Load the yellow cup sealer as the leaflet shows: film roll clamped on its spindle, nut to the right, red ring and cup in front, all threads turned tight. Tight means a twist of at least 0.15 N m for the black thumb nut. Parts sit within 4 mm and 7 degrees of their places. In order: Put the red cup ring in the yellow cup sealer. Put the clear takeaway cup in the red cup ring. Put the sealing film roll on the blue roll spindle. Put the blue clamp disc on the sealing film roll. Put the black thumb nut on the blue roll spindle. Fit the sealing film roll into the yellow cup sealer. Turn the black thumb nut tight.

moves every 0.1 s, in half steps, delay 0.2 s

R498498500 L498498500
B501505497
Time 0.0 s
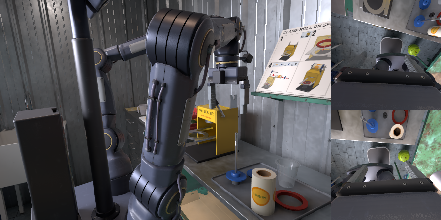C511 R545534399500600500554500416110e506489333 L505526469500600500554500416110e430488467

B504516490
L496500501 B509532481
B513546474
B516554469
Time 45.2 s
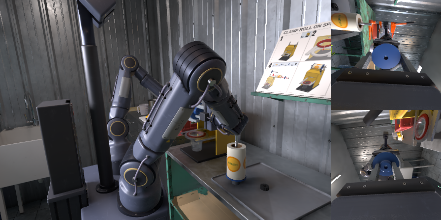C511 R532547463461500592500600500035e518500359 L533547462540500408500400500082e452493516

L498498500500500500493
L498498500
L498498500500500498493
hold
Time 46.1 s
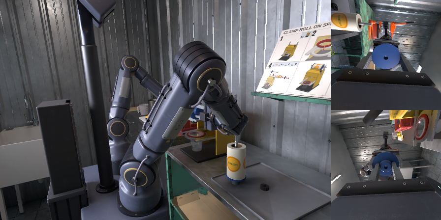C511 R532547463461500592500600500035e518500359 L533547462540500408500400500079e452493516

L496498499
R496498499 L496498499
hold
hold
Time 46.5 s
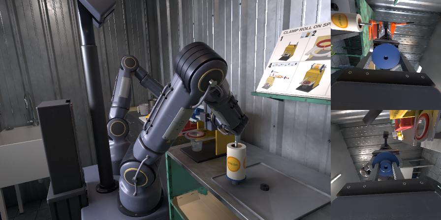C511 R532547463460500592500600500048e518500359 L533547462540500408500400500079e452493516

hold
R510500474498500500500 L492502510508502502500
R522502447493502496500 L484506517518502504500
R536510428481502492500 L480512514529504506500
R545518426470500489500 L481516504535506510500
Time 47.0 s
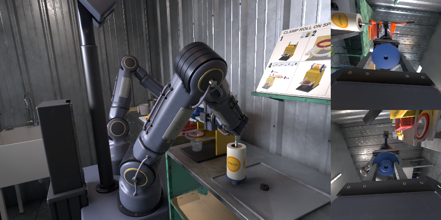C511 R534547460461501592500600499048e515499358 L532548463539504408501400496079e450492515

R553526428464500488500 L484516499537506510500
R556530430460502485500 L485516495539504511500
R557534435460502485500 L487516493539504511500
R558536441462502486500 L490514492539506511500
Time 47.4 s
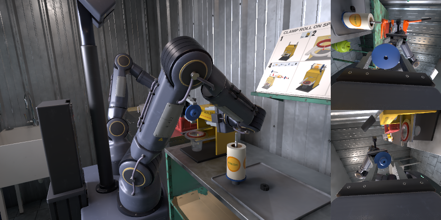C511 R545552443463527589509596475048e509496357 L528551464534531412508405469079e443490512

R561540446462502486500 L493512492537506510500
R563540448460502485500 L495510493539506511500
R560542452460502485500 L495508495537504510500
R561546454462502486500 L494508499539504509500
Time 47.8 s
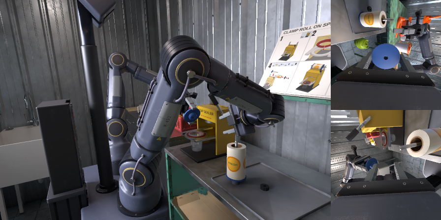C511 R558560432468553579518585450048e511497358 L527554462528556422513418445079e440489509

R560552460462502486500 L493508503537506508500
R559556464460502485500 L495506505539506511500
R555558471462502486500 L494506507537504510500
R552562477462502486500 L494504507537504510500
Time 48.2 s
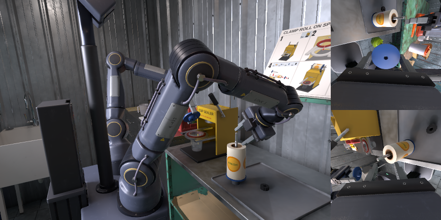C511 R571571423475575561525566429048e517499360 L527556463520577439516436425079e440488507

R549570484462502486500 L494504507537506510500
R545574491460502485500e543520528 L494504507539506511500
R539580498460502485500 L494504509539506511500
R536584506461502483500 L494502509539506511500
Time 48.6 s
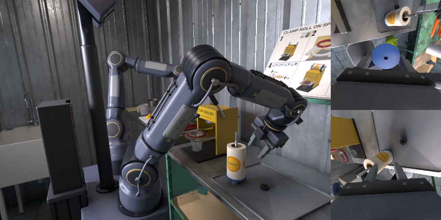C511 R581583420483589542529546416048e525503365 L526557464513590458517456412079e444487504

R528588510463502484500 L494502509537504510500
R522584513462502486500 L494500509537504510500e530498468
R513574513466500486500 L494500509533504509500
R510558512472500488500 L496500507529504508500
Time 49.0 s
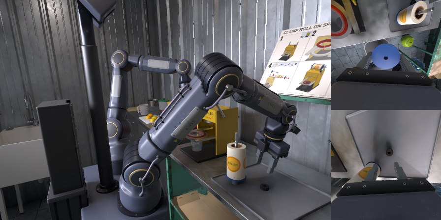C511 R588601421493598517531518407048e534507376 L526558466505598483516483403079e450487500

R503532505483500492500 L497500505518502504500
hold
hold
L496498499
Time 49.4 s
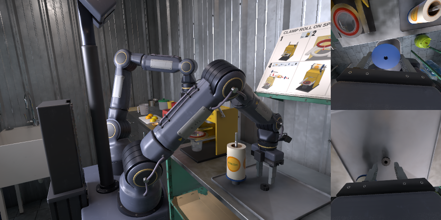C511 R590611423500600500532500405048e537509383 L525558467500600500515500401079e453487496

hold
hold
R498516502500502500500
R498532502
R498538500
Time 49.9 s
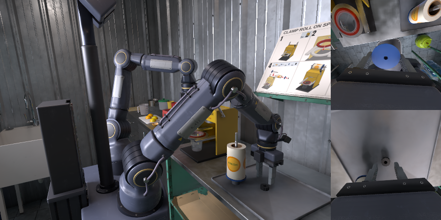C511 R590611423500600500532500405048e538509384 L525558467500600500515500401079e453487496

R498530500
R496518499
hold
R498498502
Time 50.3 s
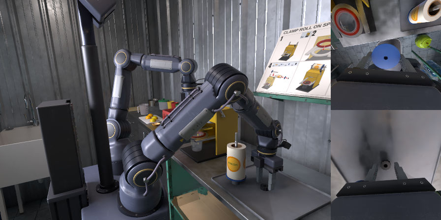C511 R590619423500600500531500405048e540512385 L525558467500600500515500401079e453487496

R498498502500500500493
hold
R498498500500500500493
hold
R498498500500500500493
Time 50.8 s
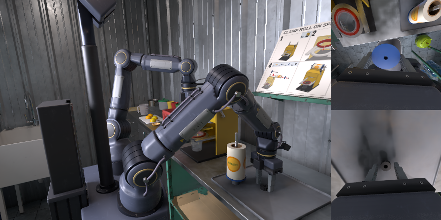C511 R590619423500600500531500405041e540512385 L525558467500600500515500401079e453487496

hold
hold
R498498502500500500493
hold
R498498502500500500493
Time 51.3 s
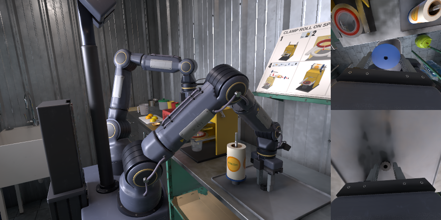C511 R590619423500600500531500405034e540512385 L525558467500600500515500401079e453487496

hold
R498498500500500500493
hold
R498498500500500500493
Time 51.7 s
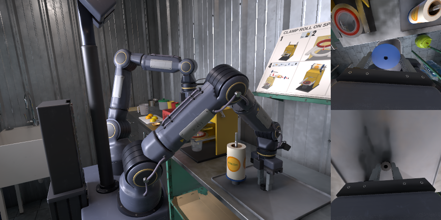C511 R590619423500600500531500405030e540512385 L525558467500600500515500401079e453487496

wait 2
R500472498500496500500
R503444497500490498500
R507428487500478498500
R511426478500466500500
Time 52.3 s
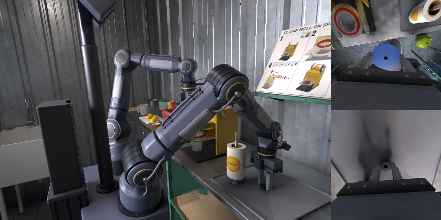C511 R590615423500600500533500406030e538510384 L525558467500600500515500401079e453487496

R513430470500462500500
R509434469498460500500
R503438470498460500500
R497442469500462500500 L500498498
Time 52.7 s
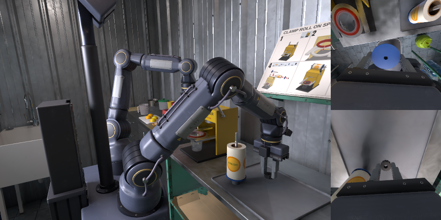C511 R593599417500600500557500418030e534506378 L525558467500600500515500401079e453487496

R492446470500462500500 L516498485
R488450471500462500500 L536498469
R486452472500460500500 L557498453500500498500
R484454470500460500500 L570498444501500496500
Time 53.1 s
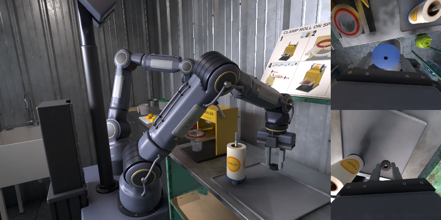C511 R592590412500600500575500434030e529503373 L527557465500600500515500401079e457488494

R482454471500460500500 L575498437
R480454471500462500500 L578500435501500496500
R480456471500462500500 L579502438501500496500
R478456471498460500500 L579506440
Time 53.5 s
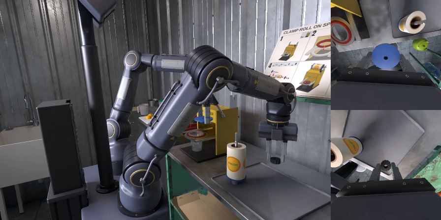C511 R589580406500600501590500457030e522499369 L542557454501600501515501401079e472492484

R476456470498460500500 L576512441
R475458472500462500500 L569516446498500502500
R475458472500462502500 L555518457497500503500
R477458472500460502500 L539518470497500503500
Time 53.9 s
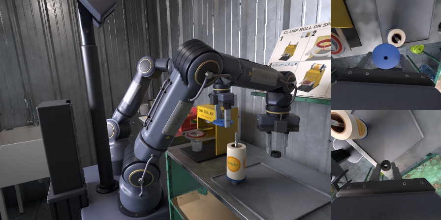C511 R585571399500600500599500487030e515496365 L560560440502600501515501401079e488502473

R479462475500466500500 L518510485
R480468479500472500500
R485478486500482500500
hold
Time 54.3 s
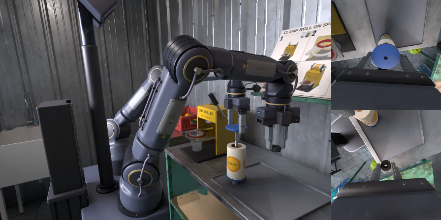C511 R582564394500600500600500509030e509494363 L566563435500600500515500401079e495508468

hold
hold
hold
hold
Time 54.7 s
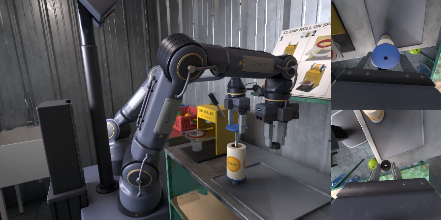C511 R581562393500600500599500515030e509494363 L566562435500600500515500401079e495508468

hold
L497496503
R497498503
hold
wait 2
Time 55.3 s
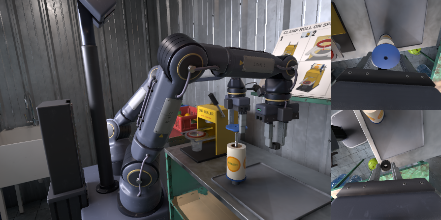C511 R581562393500600500599500515030e509494363 L566562436500600500515500401079e495508468

L496500501
L498506502
L497510503
L497510503
L498510502
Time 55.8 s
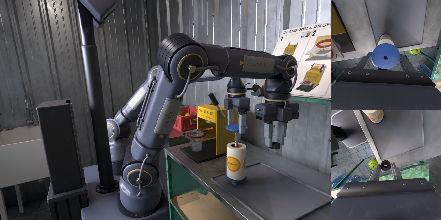C511 R581562393500600500599500515030e509494363 L566563436500600500515500401079e495508469

L498510502
L498510502
hold
hold
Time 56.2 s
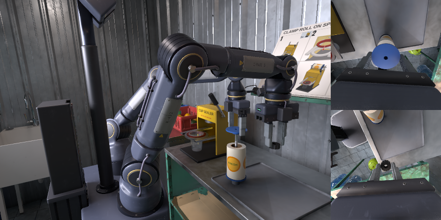C511 R581562393500600500599500515030e509494363 L566566436500600500515500401079e495508469

L496500501
hold
hold
L498520502
